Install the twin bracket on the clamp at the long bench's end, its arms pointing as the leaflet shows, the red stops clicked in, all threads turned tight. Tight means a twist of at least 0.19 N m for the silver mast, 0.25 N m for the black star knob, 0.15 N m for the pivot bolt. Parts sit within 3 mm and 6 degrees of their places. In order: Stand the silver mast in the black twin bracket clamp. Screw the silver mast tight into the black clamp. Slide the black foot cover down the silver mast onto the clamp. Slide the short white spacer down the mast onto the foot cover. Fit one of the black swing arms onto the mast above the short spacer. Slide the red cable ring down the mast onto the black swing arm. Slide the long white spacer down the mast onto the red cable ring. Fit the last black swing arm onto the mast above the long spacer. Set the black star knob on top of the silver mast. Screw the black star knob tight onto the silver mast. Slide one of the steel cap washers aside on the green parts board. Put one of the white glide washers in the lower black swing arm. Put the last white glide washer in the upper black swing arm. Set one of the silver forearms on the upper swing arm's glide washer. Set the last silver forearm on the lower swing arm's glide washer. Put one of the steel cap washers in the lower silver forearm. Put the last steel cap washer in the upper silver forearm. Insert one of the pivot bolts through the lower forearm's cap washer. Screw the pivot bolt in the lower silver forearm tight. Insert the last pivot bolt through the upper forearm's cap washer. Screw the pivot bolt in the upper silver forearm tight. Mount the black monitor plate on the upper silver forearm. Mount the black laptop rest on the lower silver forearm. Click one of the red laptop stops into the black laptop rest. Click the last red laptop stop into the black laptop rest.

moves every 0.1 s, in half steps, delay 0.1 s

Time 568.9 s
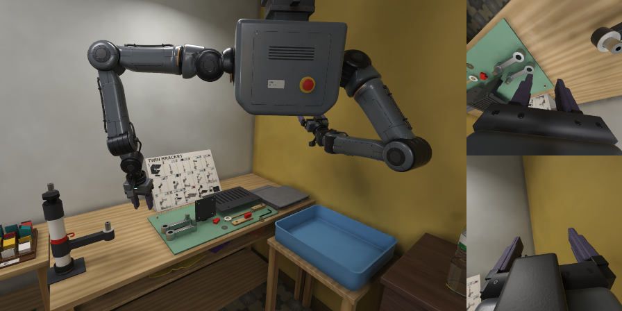C515 R597526557490461592599494508094e630543421 L417616471502596527400500508046e394478462

L598508548490524500500
L600512547492528500500
L598516546492528502500
L597522544490528502500
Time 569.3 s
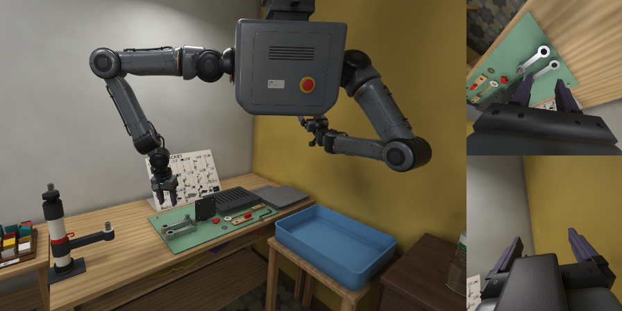C515 R597526557490461592599494508094e630543421 L436618480505598521403500523046e394483464

L599528542490530502500
L597532542492530502500e517586543
L595534543493528504500
L593536543493528504500
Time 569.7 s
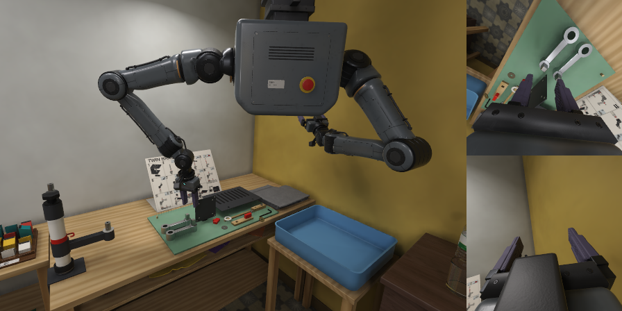C515 R597527557490461592599494508094e630543421 L460625490507599512412500547046e398505474

L593538543491528504500
L588540548491528506500
L583542554493528506500
L576548558493528506500e578578575
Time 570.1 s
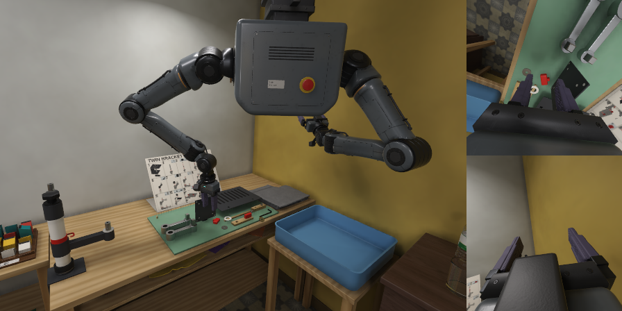C515 R597526557490461592599494508094e630543421 L478632499505600506422500563046e407522485

L568550559494528508500
L557544556493526506500
L543536543495520503500
L522522523499510502500
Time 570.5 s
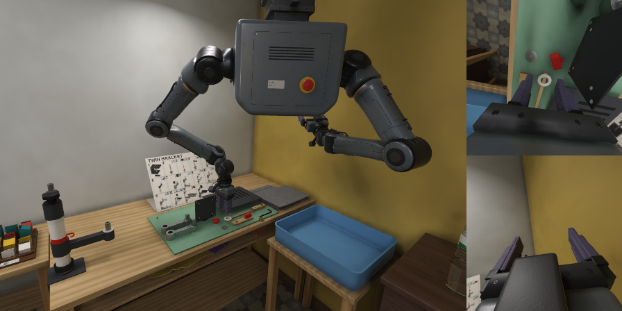C515 R597526557490461592599494508094e630543421 L495643513501600500438500579046e428538501

L506508507
hold
L498498500500500500500
hold
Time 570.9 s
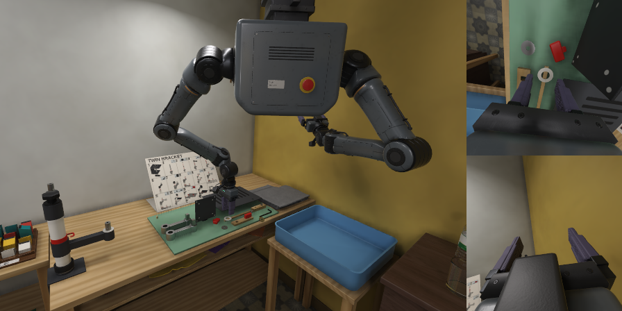C515 R597526557490461592599494508094e630543421 L496645515500600500441500580046e429539502

hold
hold
L493518496492500510500
L487532491486500518500
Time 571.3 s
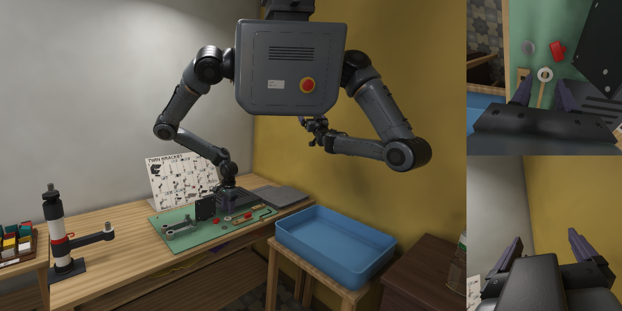C515 R597527557490461592599494508094e630543421 L496646515499600499441500580046e429539502

L494536493489500515500
L495534497
L495526497499500502500
L498518499
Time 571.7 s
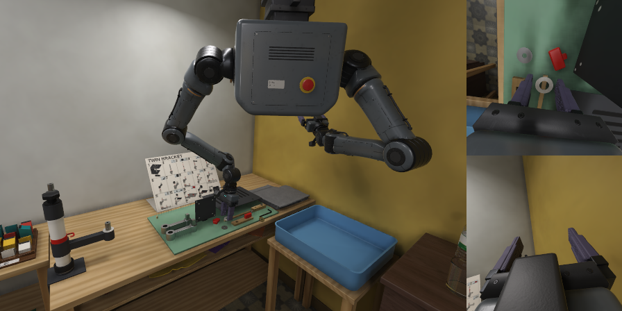C515 R597526557490461592599494508094e630543421 L494653514490599493441500580046e437544504

L500510500
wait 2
L500500500500500500495
hold
L500500500500500500495
hold
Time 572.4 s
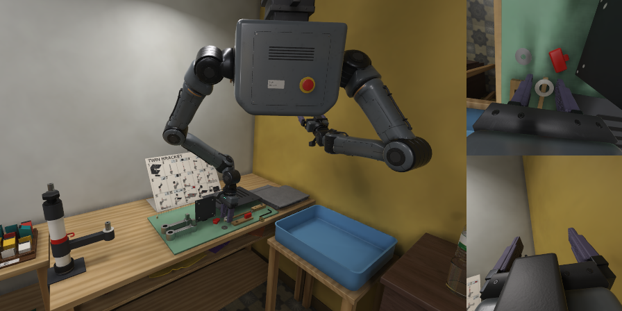C515 R597526557490461592599494508094e630543421 L494655514490599493441500580046e438544504

hold
L500498502500500500495
hold
L500500500500500500495
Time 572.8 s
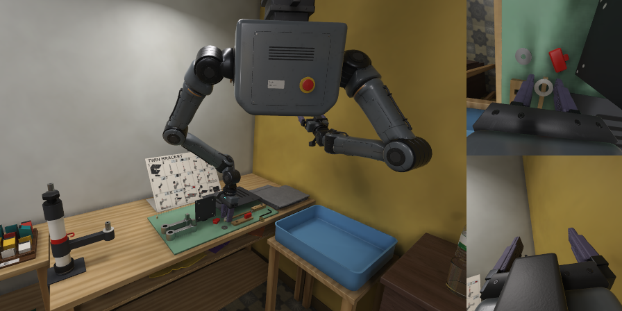C515 R597526557490461592599494508094e630543421 L494655514490599493441500581041e438544504

hold
L500500500500500500495
hold
L500500500500500500495
hold
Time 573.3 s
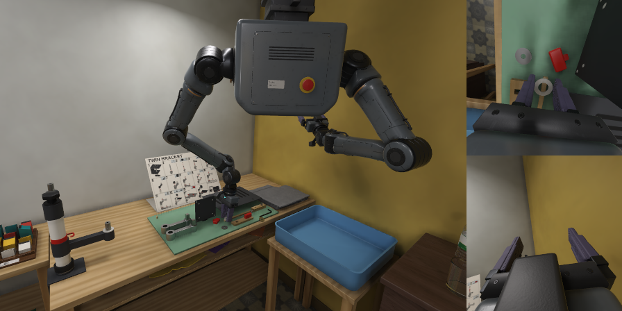C515 R597526557490461592599494508094e630543421 L494655514490599493441500581037e438544504

L500500500500500500504
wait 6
L501470496
L502436491e479482507
L502418485
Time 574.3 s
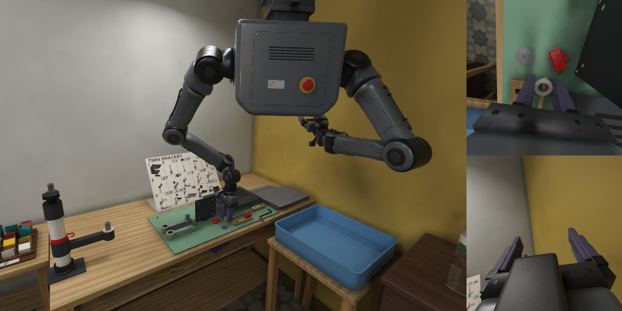C515 R597526557490461592599494508094e630543421 L495652513490599493441500580037e437544504

L500414475
L475416467
L446422466
L426430467
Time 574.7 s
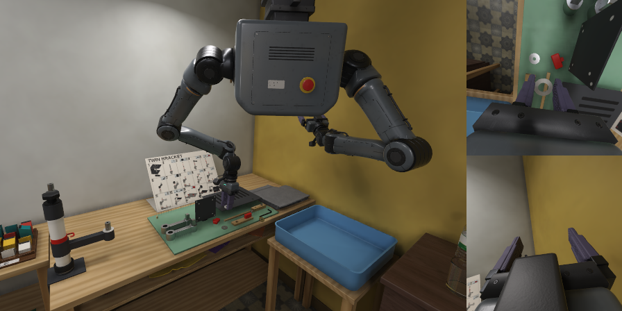C515 R598526557490461591599494508094e630543421 L491632507490599493441500581037e426536502

L418436469
L414440468
L410442469
L408446469498500500500
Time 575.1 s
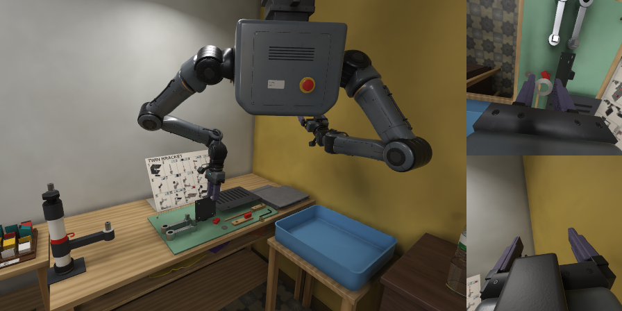C515 R597526557490461591599494508094e630543421 L473618501490599493441500581037e409521492

L406450470499500502500
L404454470497500505500
L404456470495500505500
L404458468495500505500
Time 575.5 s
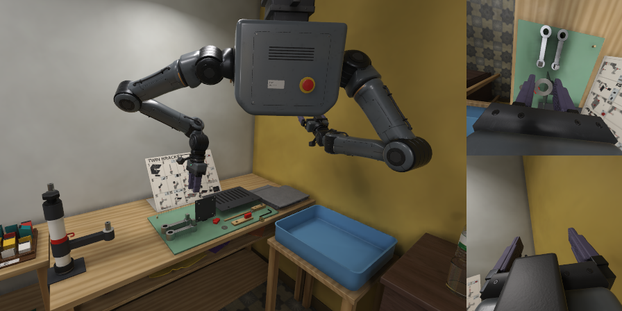C515 R597527557490461592599494508094e630543421 L452607494488599491441500581037e397500478

L401462467495500505500
L399466467495500505500
L398468470495500505500
L397472468496500507500
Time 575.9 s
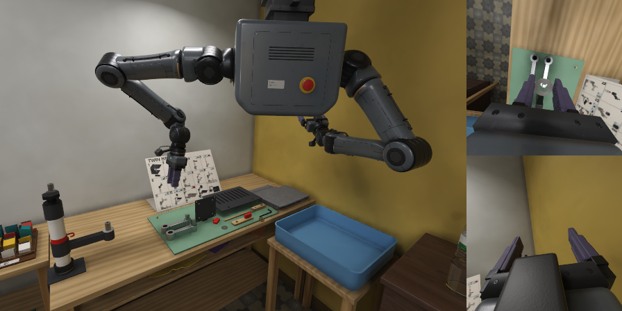C515 R597526557490461592599494508094e630543421 L433599488484598488441500581037e394483468

L395474468498500507500e510424448
L395478468497500505500
L395480468495500505500
L395482468495500505500
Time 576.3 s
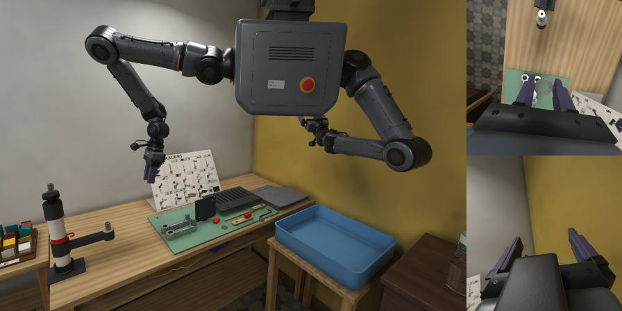C515 R597526557490461592599494508094e630543421 L410594481480597485441500581037e396466457

L395482468496500507500
L395482466496500507500
L395484468495500505500
L395484468495500505500e506488484
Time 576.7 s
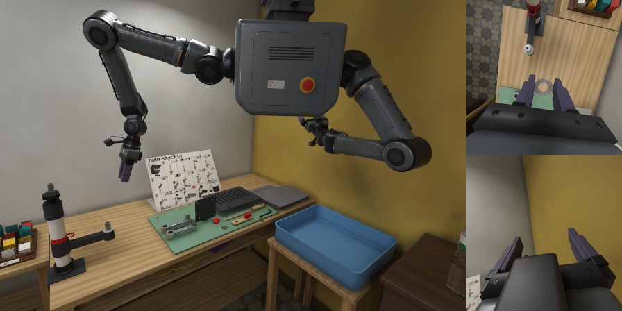C515 R597526557490461592599494508094e630543421 L387590474475595482441500581037e398457453

L395484468496500507500e503494489
L395482468496500507500
L395482468496500507500
L393482469496500507500
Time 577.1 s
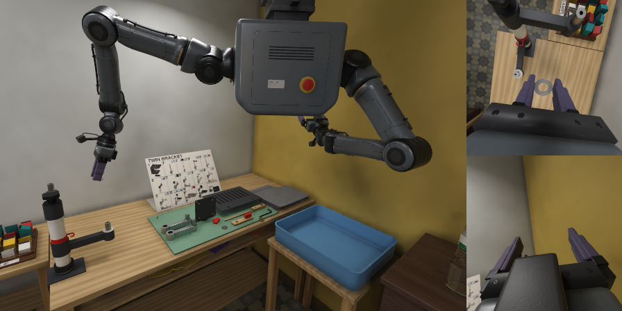C515 R597526557490461592599494508094e630543421 L360585467471593478441501581037e399455451

L395484468496500507500
L404484470497500505500
L420486476497500505500
L453492485
